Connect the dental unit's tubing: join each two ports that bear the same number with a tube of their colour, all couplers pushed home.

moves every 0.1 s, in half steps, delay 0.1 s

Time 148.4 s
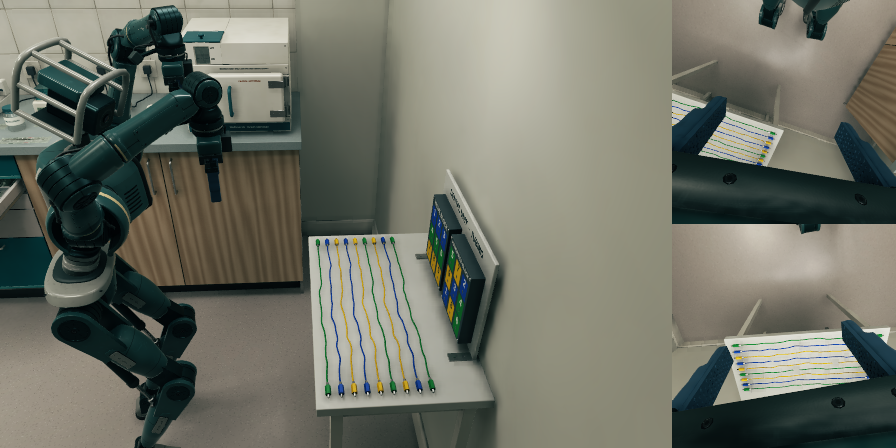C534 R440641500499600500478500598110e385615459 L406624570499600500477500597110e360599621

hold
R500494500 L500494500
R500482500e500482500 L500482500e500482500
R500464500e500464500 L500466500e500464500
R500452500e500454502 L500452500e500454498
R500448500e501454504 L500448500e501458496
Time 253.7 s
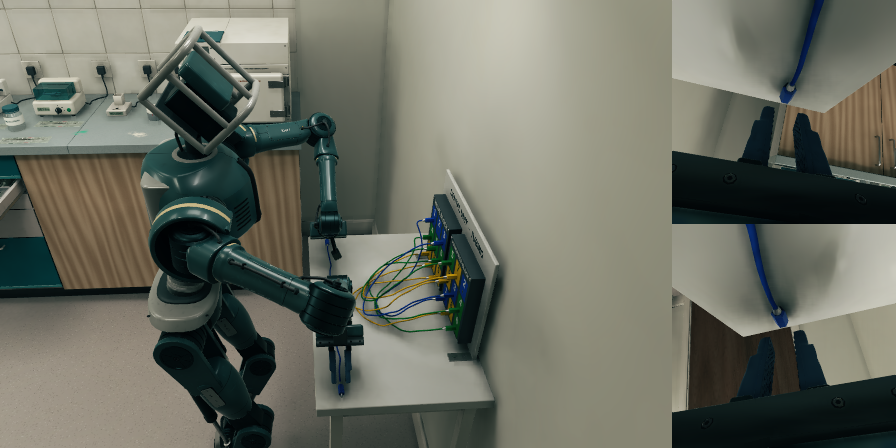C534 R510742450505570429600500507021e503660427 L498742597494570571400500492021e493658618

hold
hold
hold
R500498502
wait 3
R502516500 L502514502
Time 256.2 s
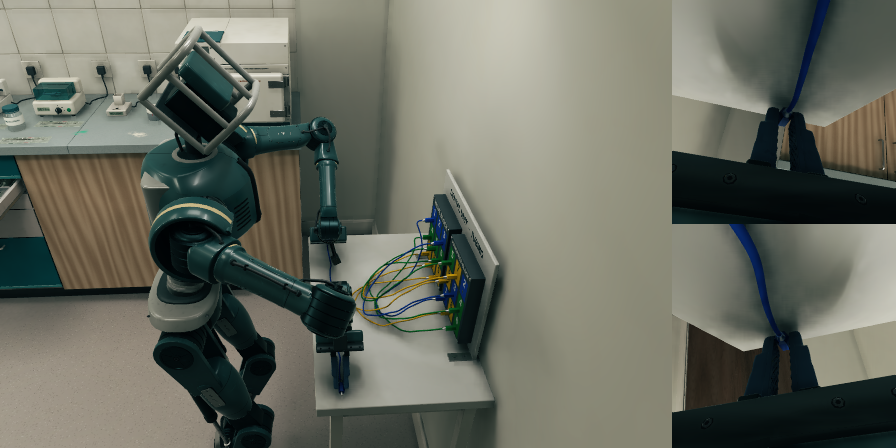C534 R511745450506571430600500509012e503663429 L499745598496571571400500495012e493661617

R508408507500470500500 L517398493500528500500e491426513
R515408509500466500500 L523398488500534500500e492420505
R521418514500464500500 L528408480502538500500e492430501
R527430520498464500500 L532420474502540500500
R530436524498464500500 L534432470502540500500
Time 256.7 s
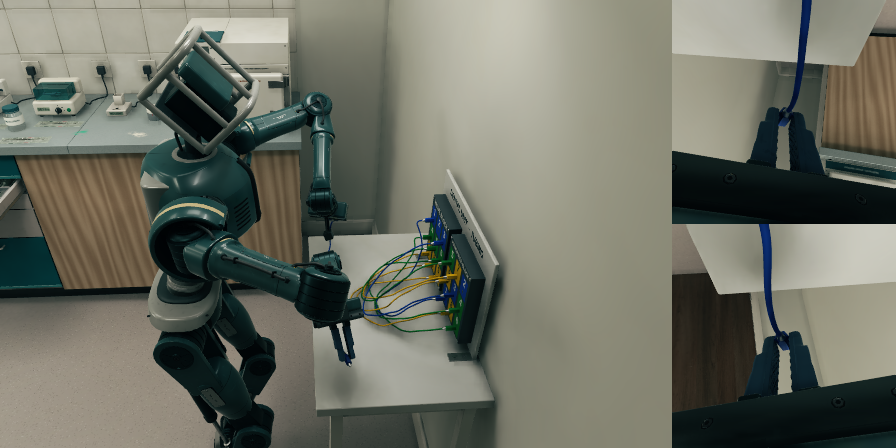C534 R515723453526571435593500537012e501648424 L504720594516571568403500524012e491643620

R536446527500464500500 L537442465500540500500
R540456529500464500500 L537450459500538500500
R544464533500464500500e496464506 L539458455500538500500
R550470536500464500500 L542466453500540502500
R553476538500464500500 L542474451500540500500
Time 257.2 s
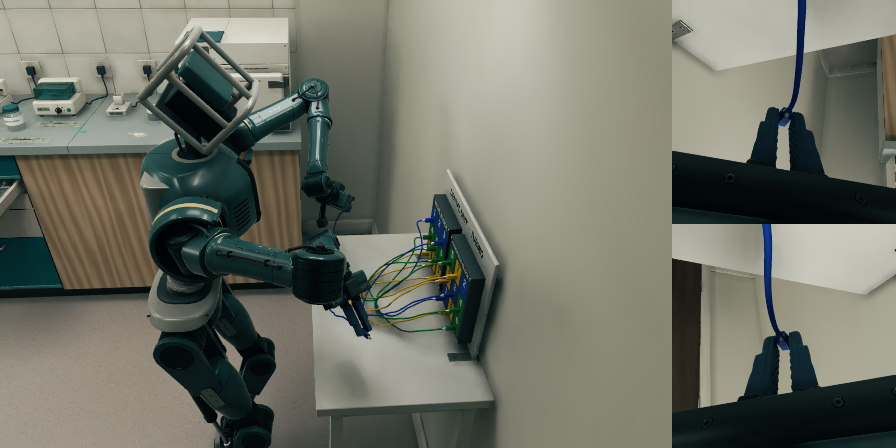C534 R525710461546571447576501565012e499638423 L514706584539571558418499557012e490632618

R555482540500464500500 L542482449500540500500
R559486540500462500500 L544490447500540500500
R563490541500462500500 L548494447500540500500
R565492541500464500500 L552500448500540500500
R567494543502464498500 L554504450498540500500
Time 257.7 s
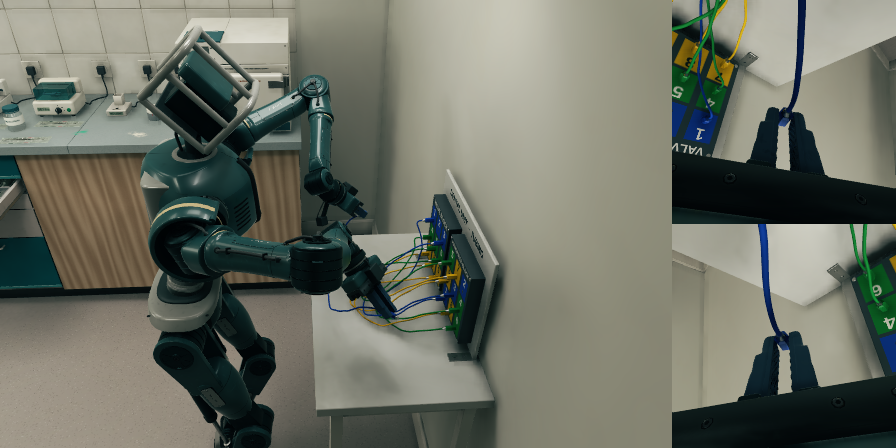C534 R541706472560571464550501587012e498633424 L526703570557572540444499583012e490628614

R569498543502464498500 L562510452498538500500
R571500541500464500500 L571512455500538500500
R573500539500462500500 L589512458500538500500
R575500538502462500500e504500506 L603510465500536500500
R576500536502464500500 L610506476500530500500
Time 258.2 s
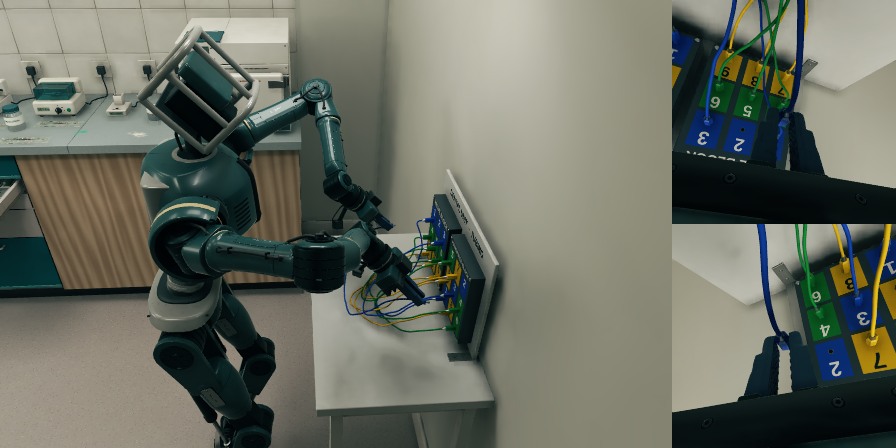C534 R560706483569571486518501598012e499634426 L546706558567572518475499597012e492630612

R572498533500466500500 L607504484500524500500
R558500526500472500500 L589502490498516500500e511510481
R543500517500478500500 L567500495498510500500
R524498508 L536500499
R508498503 L512500499500502500500
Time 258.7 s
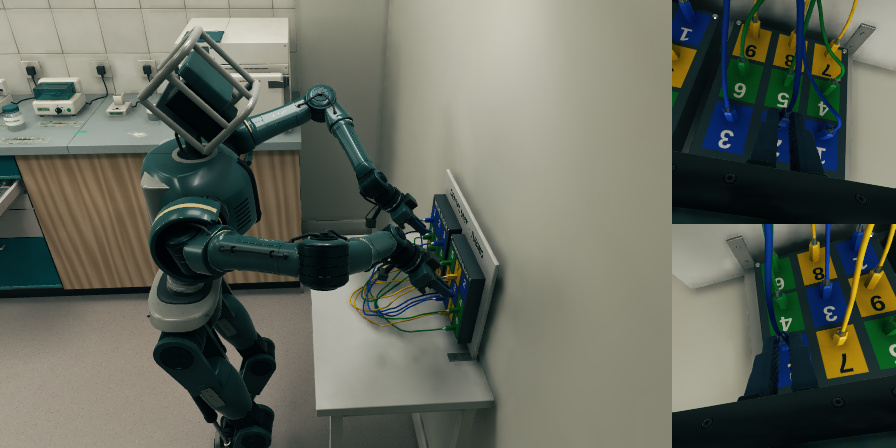C534 R575706489570572504493501600012e501635429 L569706555569572506492499600012e495633608

L500500500
hold
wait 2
R498502500
hold
hold
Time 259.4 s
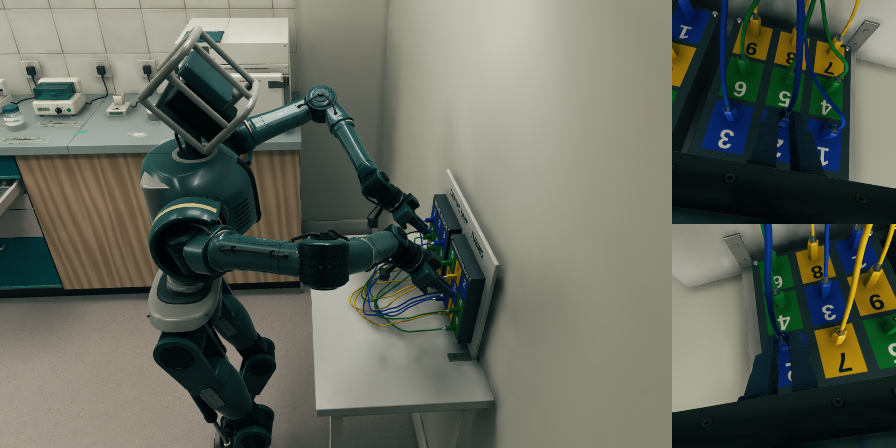C534 R575706490570572504493501600012e501635429 L570707555569572506492499600012e495633608

hold
R508500499500498500500 L508500501
R516502499 L516500503
R518502501 L518502501
R516500503502500498500 L516502501
R516500503 L516500501500500498500
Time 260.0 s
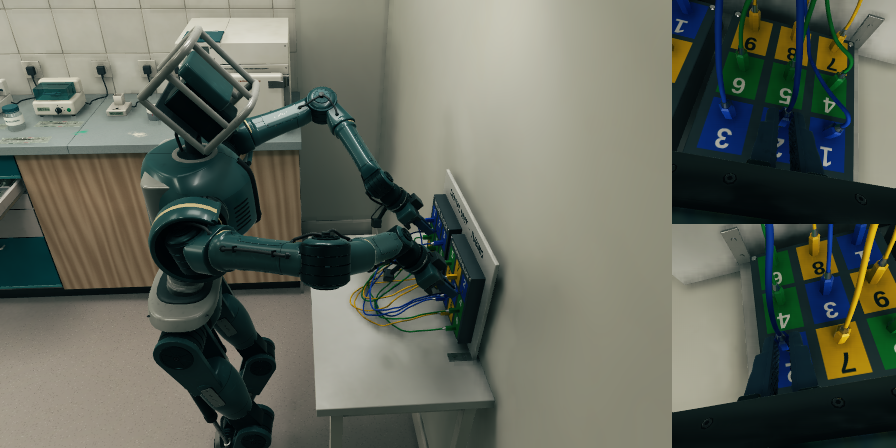C534 R578706490570571505492501600012e502635430 L573707555569572506492499600012e496634607

R518500501 L516500503
R524500500 L526500504
R534500500500500496500 L536500505500500496500
R540502501 L540500505
R544502501 L544500505501500492500
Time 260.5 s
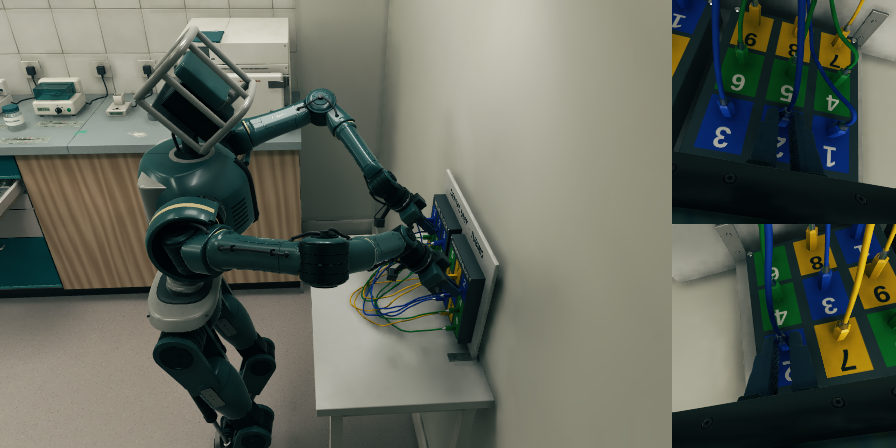C534 R580706490570572506492500600012e503636431 L574707555568573506493499600012e497635605

R546502501500500494500 L546500505
hold
R538502501501500492500
R536502501 L536500505
R526502500500500494500 L526500504498500494500
R514502499 L514500503
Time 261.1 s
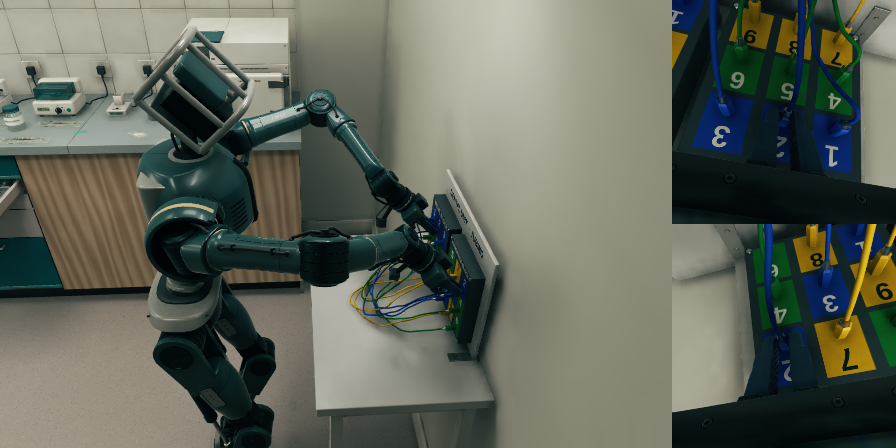C534 R581706490569572505492500600012e503636432 L576707555568573506492499600012e497636605

R504502498500500496500 L504500500500498496500
R496500498 L498500500
R494500498 L496500502500500498500
hold
hold
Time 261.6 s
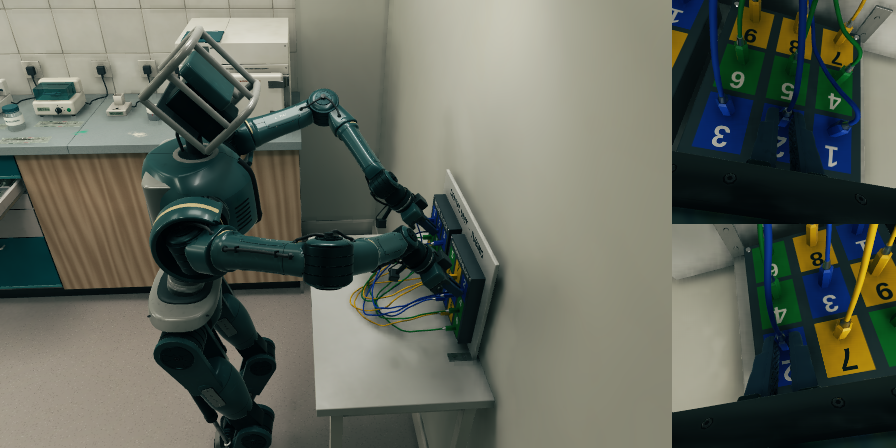C534 R581706490570571506492500600012e503636431 L576707555569572506492499600012e497635606

R496500498500500502510 L496500502500498500510
R494500498500500502509 L496500502500498500509
hold
R500500500 L500500500
R500498500 L498498500
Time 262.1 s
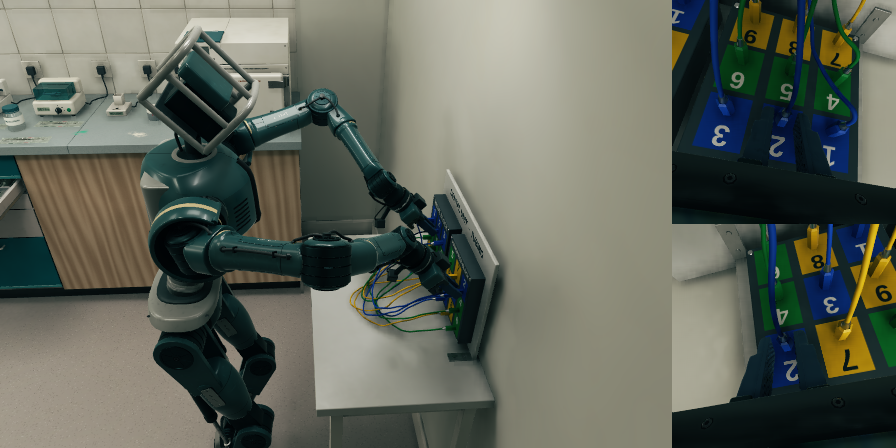C534 R580706490570571506492500600021e502636430 L575707555570571506492500600021e496635606

R486488499e494484498 L480482497
R468474498500500500509 L460466499500502500509
R448462492 L437458513502504502500
R435460483498498502500 L424460531502508506500
R430470471498492506500 L422472551501512508500e443466574
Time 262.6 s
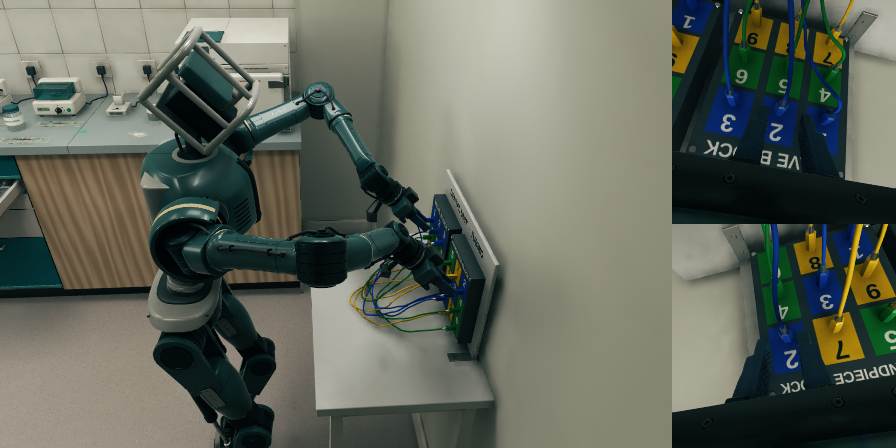C534 R574701489570571506492500600030e499632427 L567701556569572505493499600030e493630611

R429484457497488510500e447496430 L425488569499514510500e432478585
R436498441497486512500e440518419 L438502584501516512500e425500591
R445508434499484514500e436526421 L451512593501516512500e421530597
R463520429499484514500e439538429 L467522600501516512500e421552589
R481528428497484514500e446540444 L479528599501514512500e426554575
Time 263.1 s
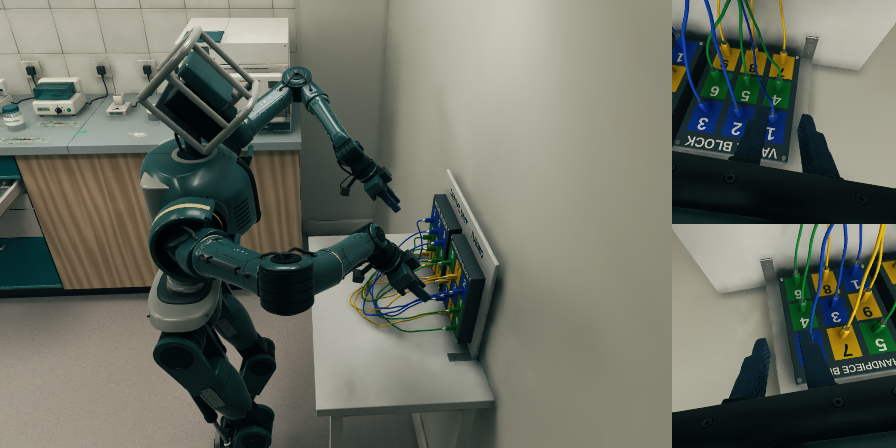C534 R557698477563577512481501598030e485632409 L549698574563578497506499600030e475628633

R492530439497488510500e461528463 L488526583501512508500
R499522458498492506500 L494518560502508506500
R500512478500496504500 L496510532
L499504512
L500500502500500500500
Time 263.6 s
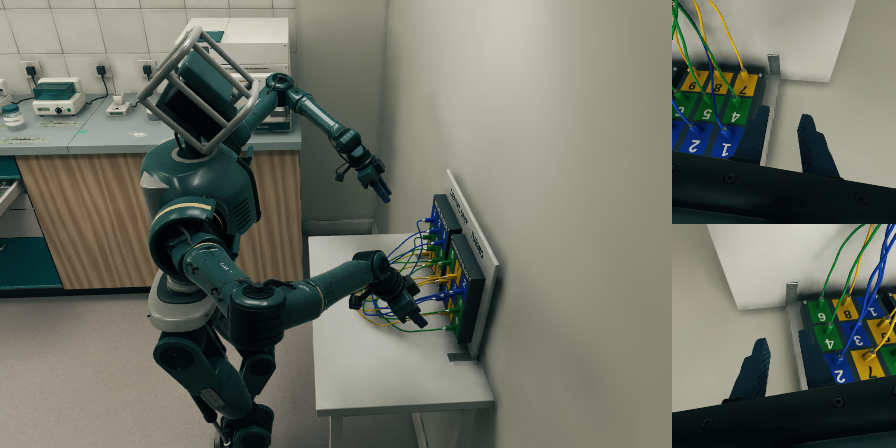C534 R554703463555582516472500596030e476639400 L545703592557582491516500599030e461637645

hold
hold
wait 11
R500498500
hold
hold
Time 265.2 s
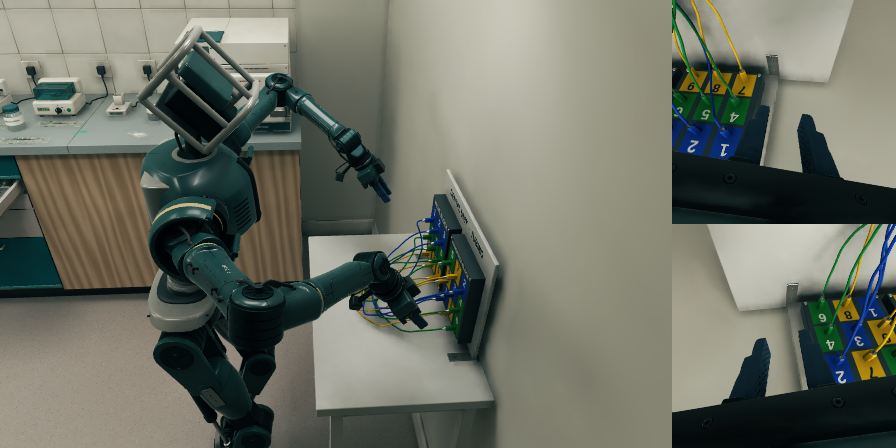C534 R554703463555582516472500596030e476639400 L545703593557582491516500599030e461637646

hold
hold
hold
hold
hold
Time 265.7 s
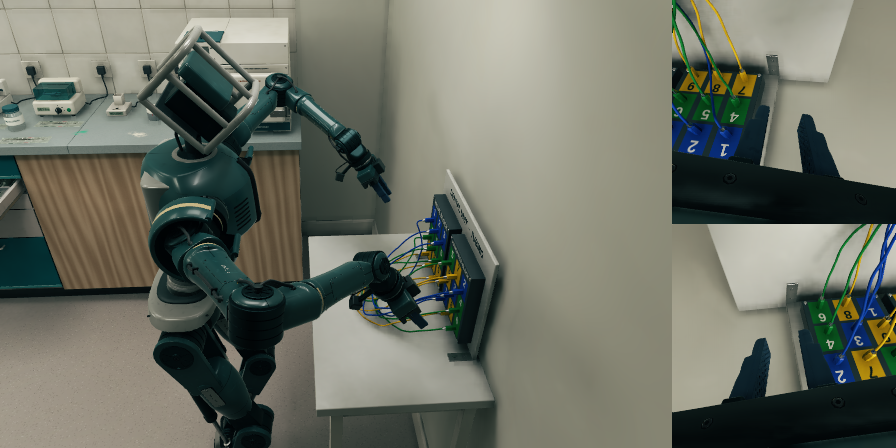C534 R554703463555582516472500596030e476639400 L545703593557582491516500599030e461637646

done
